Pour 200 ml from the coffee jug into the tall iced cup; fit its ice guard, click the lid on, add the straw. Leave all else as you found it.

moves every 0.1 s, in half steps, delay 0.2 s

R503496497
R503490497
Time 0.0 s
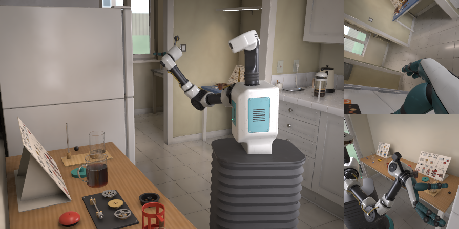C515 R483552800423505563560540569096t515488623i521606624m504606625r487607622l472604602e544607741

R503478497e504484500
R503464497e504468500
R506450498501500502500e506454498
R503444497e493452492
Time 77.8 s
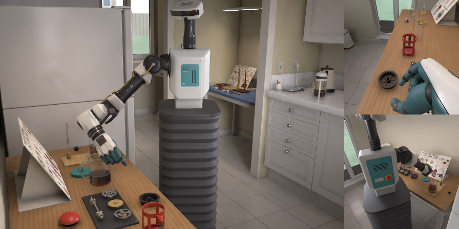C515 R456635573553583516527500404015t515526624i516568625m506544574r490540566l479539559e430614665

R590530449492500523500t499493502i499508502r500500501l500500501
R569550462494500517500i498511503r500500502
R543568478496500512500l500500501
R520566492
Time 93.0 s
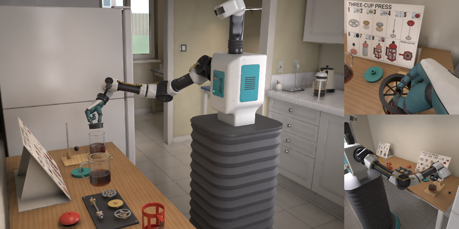C515 R402626680526581447410500457005t515533624i515561626m507545565r490542558l478541552e492589714

R506520498496500501500
R506524498
R504520499
R502514499
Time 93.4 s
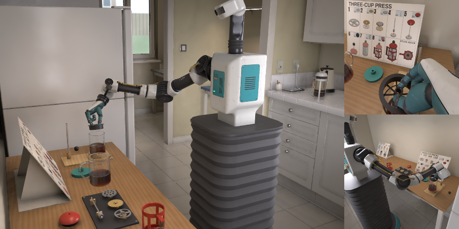C515 R403629680525580446410499457005t515533624i515561626m507545565r490542558l478541552e492591713

R501512502
R500510504503500501500
R500508504508500503500
R502506499516500507500
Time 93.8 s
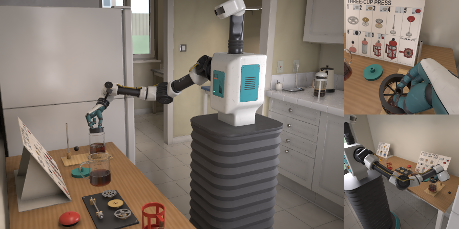C515 R402633681525580446410499457005t515533624i515561626m507545565r490542558l478541552e491592711

R506508493523500510500
R508508488527500513500
R508510488527500513500
R507510491516500509500
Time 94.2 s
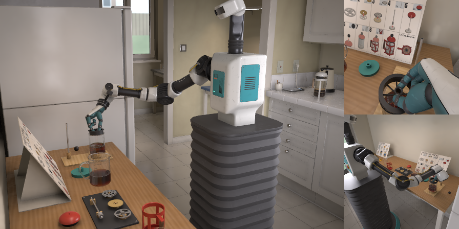C515 R402636681521587456410500456005t515533625i515561626m507545565r490542558l478541552e494594713

R504512494506500504500
hold
hold
hold
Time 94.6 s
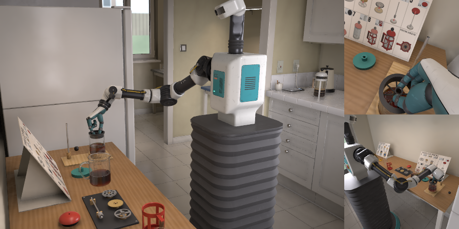C515 R403639680517592465410499456005t515533625i515561626m507545565r490542558l478541552e496595713

hold
Rt500506498i501495498
Rt500502500i500498500
Rt500499500i500501500
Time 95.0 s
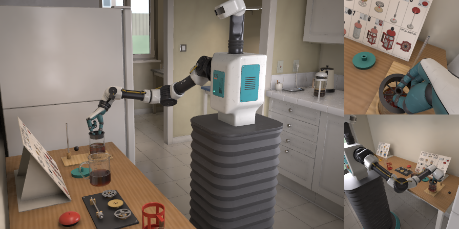C515 R403639680517592464410499456005t515533624i515561625m507545565r490542558l478541552e496595713

Rt500497500i499503500
Rt500495500i500505500
Rt500494500i500505500m500500502r500498503l500499502
Rt500496500i500503500m499499506r500497504l501497503
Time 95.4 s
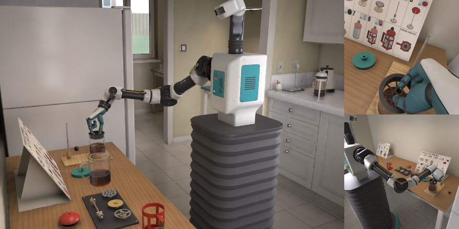C515 R403639680517592464410499456008t515531625i515563626m507545565r490542558l478541552e496595713

Rm499499506r500497504l501497504
Rm500501504r500499503l501498503
R504482499m500500502l500500502
R504466499m500500502r500500502l500500502
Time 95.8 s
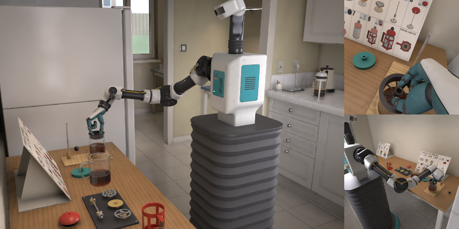C515 R403639680517592464410499456012t515528624i515566625m506544571r490539562l479538556e496595713

R502454499r500500502
R502450499m500500502
R503456497r500501501l500501501
R504464499r500501501
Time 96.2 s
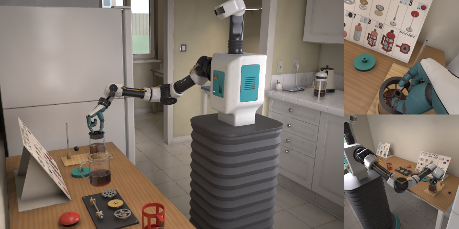C515 R403633680516592464410499457014t515526625i515567626m506544573r490539564l479538558e496592716

R504478499l500501501
hold
R501496497
hold
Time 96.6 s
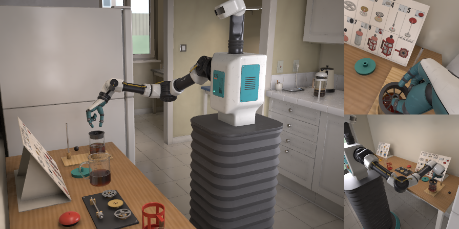C515 R403627680517592465410499456014t515526625i515567626m506544574r490540565l479539559e496590717

hold
R499500475498510501500t500493500i500507500
R495502450496518500500
R492508426491528499500
